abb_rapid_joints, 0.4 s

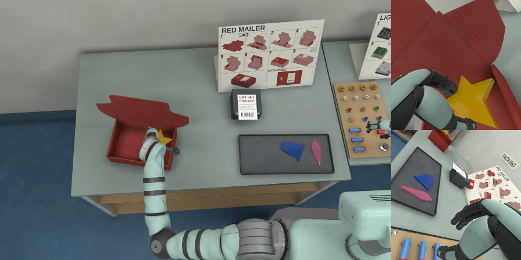R joints 109 75 -138 103 -1 25 70, 470 -269 152, 4 8 -100, 42 90 9, 40, tips 13 13 104, 18 65 105, 3 66 105. L joints -3 55 23 100 73 -81 35, 413 562 134, 0 0 -100, -96 -29 0, 47, tips 13 -9 104, 17 -68 105, 4 -70 105. Torso joints 254. Base. Camera -21 403 1395, 36 1 -93, 3 -100 1
T_ROB_R: MoveAbsJ [108.9,75.1,-138.1,102.8,-0.6,25.3,69.7], vmax, fine, tool0;
T_ROB_R: g_MoveTo 40.0;
T_ROB_R: Set_thumb [13.0,13.2,104.1];
T_ROB_R: Set_index [17.5,65.5,105.1];
T_ROB_R: Set_middle [3.5,66.1,104.8];
T_ROB_L: MoveAbsJ [-3.2,54.6,23.1,99.9,72.7,-81.2,34.8], vmax, fine, tool0;
T_ROB_L: g_MoveTo 47.3;
T_ROB_L: Set_thumb [12.8,-9.4,104.4];
T_ROB_L: Set_index [17.5,-68.5,105.2];
T_ROB_L: Set_middle [4.1,-70.1,104.9];
Set_torso [253.8];
Set_base [0.0,0.0,0.0];

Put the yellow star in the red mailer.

T_ROB_R: MoveAbsJ [108.8,75.1,-138.1,102.9,-0.6,25.2,69.6], vmax, fine, tool0;
T_ROB_R: g_MoveTo 39.7;
T_ROB_R: Set_thumb [13.0,13.8,104.1];
T_ROB_R: Set_index [17.5,64.8,105.0];
T_ROB_L: MoveAbsJ [0.1,55.3,22.3,94.5,70.7,-80.6,35.0], vmax, fine, tool0;
T_ROB_L: g_MoveTo 32.3;
T_ROB_L: Set_thumb [13.6,-23.8,102.6];
T_ROB_L: Set_index [17.6,-60.2,104.5];
T_ROB_L: Set_middle [3.9,-63.7,103.7];
Set_base [0.0,0.1,0.0];
